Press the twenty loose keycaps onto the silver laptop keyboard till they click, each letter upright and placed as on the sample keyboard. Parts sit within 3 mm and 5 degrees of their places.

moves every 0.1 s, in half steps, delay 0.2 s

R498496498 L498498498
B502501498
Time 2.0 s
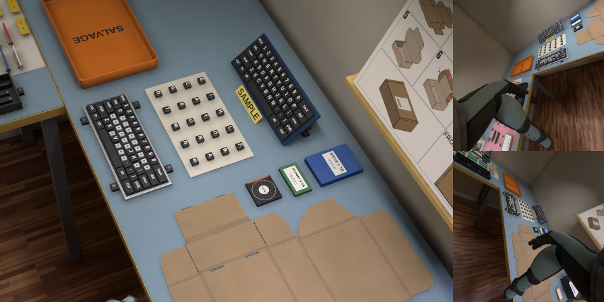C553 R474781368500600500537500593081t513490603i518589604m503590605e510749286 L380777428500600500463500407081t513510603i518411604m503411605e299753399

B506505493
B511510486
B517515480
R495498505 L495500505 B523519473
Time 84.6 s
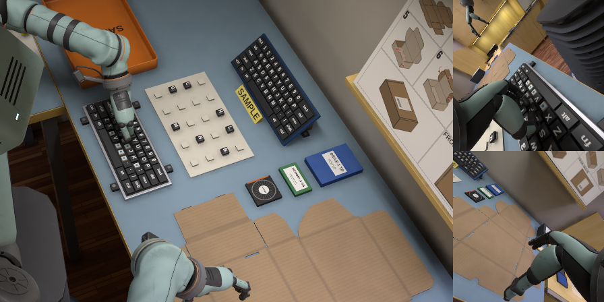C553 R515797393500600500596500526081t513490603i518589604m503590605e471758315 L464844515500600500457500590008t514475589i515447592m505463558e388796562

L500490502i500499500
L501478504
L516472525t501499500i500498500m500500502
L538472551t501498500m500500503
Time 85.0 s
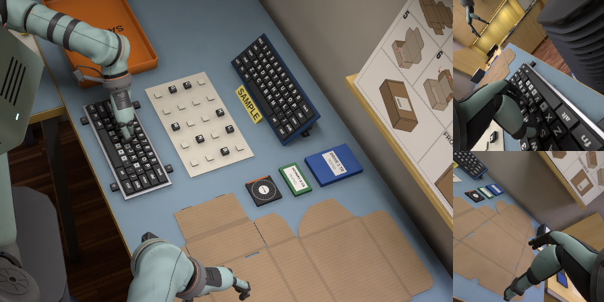C553 R514797393500600500596500526081t513490603i518589604m503590605e471758315 L464843516500600500457500590013t513479590i514445592m505463558e388796563

L553480568m500500504
L556490573
L554496573
L552500572
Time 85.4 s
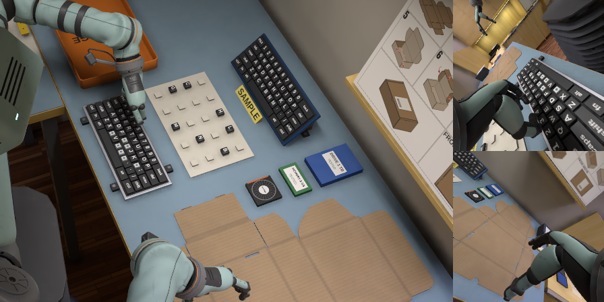C553 R514797393500600500596500526081t513490603i518589604m503590605e471758315 L472838526500600500457500590013t514478590i514443592m505463560e393794563

L554502573
L554504571
L545512557
L528520536
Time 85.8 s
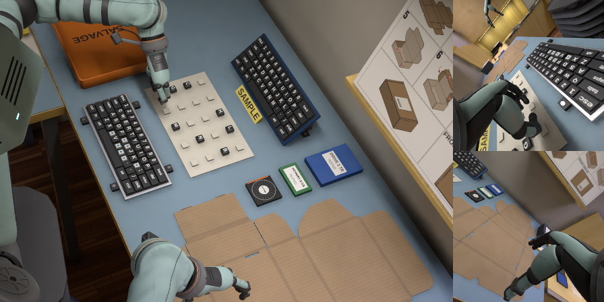C553 R514797393500600500596500526081t513490603i518589604m503590605e471758315 L484839542500600499457501590013t514478590i514443592m505463562e404796563

L511522518
L501518506
L498510500
hold
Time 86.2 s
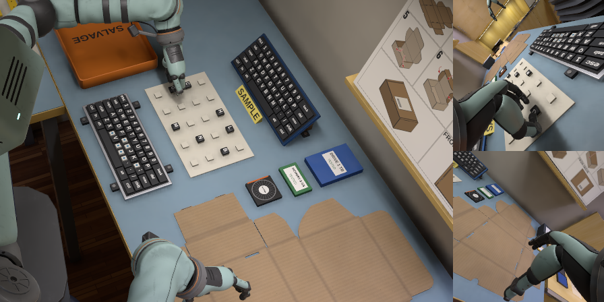C553 R515797393500600500596500526081t513490603i518589604m503590605e471758315 L491843551500600499457501590013t514478590i514443592m505463562e412799560

hold
hold
hold
L498498500t500497500i500504500
Lt501495500i501505500
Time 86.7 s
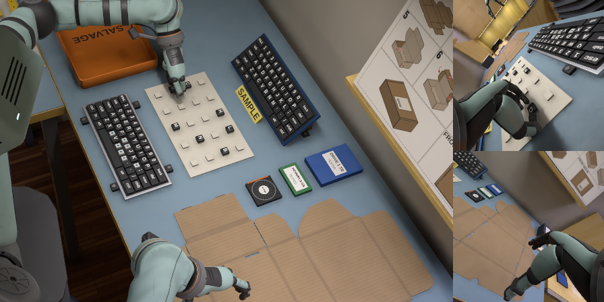C553 R515797393500600500596500526081t513490603i518589604m503590605e471758315 L491845551500600500457500590013t514478590i514443592m505463562e412800560

Li501506500
Li501506500
Li500506500
Lt500501499i500502498
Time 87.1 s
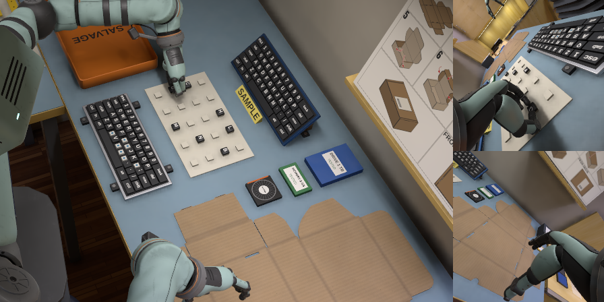C553 R514797393500600500596500526081t513490603i518589604m503590605e471758315 L491845551500600500457500590006t515474590i515448592m505463562e412800560

Lm500500498
Lm500500497
Lt500497499i500502499
L498496498i500502500m500500497
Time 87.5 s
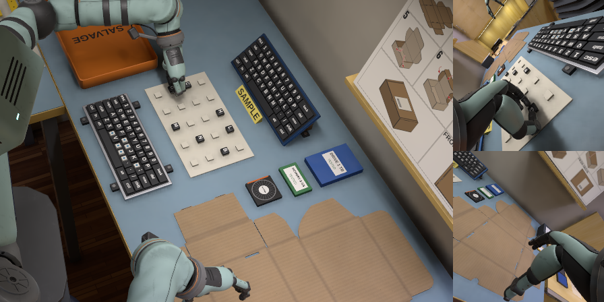C553 R514797393500600500596500526081t513490603i518589604m503590605e471758315 L491845551500600500457500590007t515476590i515450591m505463561e412800560

L498490498
L497478495
L490468486
L471468456
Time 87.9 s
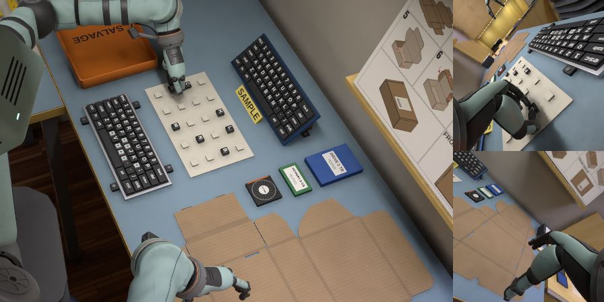C553 R515797393499600500596500526081t513490603i518589604m503590605e471758315 L491844551500600500457500590006t515475590i515450592m505463558e412800560

L452474428
L445484419
L444494415
L446500415
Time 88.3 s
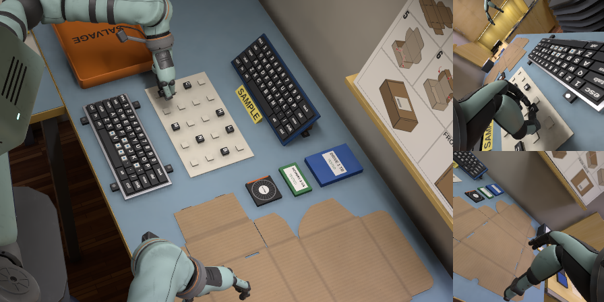C553 R514797393499600500596500526081t513490603i518589604m503590605e471758315 L484838540501600501457500590006t515475590i515450592m505463557e405796562

L446502417
L446504417e470504499
L449508422e476512496
L463514445
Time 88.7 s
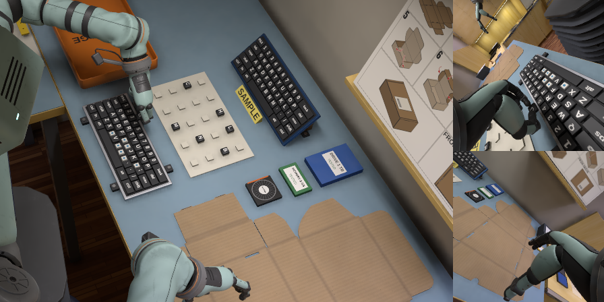C553 R515797393499600500596501526081t513490603i518589604m503590605e471758315 L473839522501600501457500590006t515475590i515450592m505463557e396794563

L479518470
L490518486
L497516495
hold
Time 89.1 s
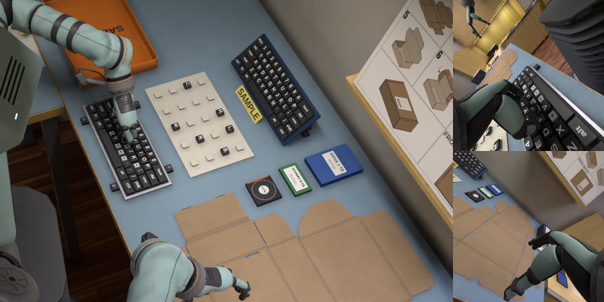C553 R514797393500600500596500526081t513490603i518589604m503590605e471758315 L466842511501600500457500590006t515475590i515450592m505463557e391796563

hold
hold
hold
Lt500499500
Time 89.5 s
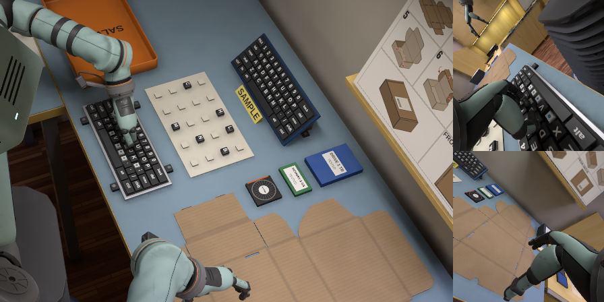C553 R514797393500600500596500526081t513490603i518589604m503590605e471758315 L466844511500600500457500590006t515474590i515449592m505463557e391798562

Li500501500
Lt500501500i500499500
Lt500502500i500498500
Lt500503500i500497500
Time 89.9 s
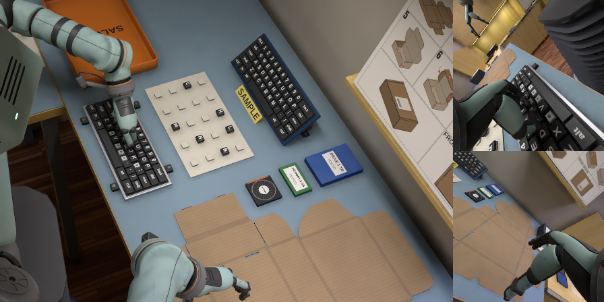C553 R514797393500600500596500526081t513490603i518589604m503590605e471758315 L466844511500600500457500590006t515474590i515449592m505463557e391798562

Lt500504501i500497500
Lt499504501
hold
L498496500t499503501
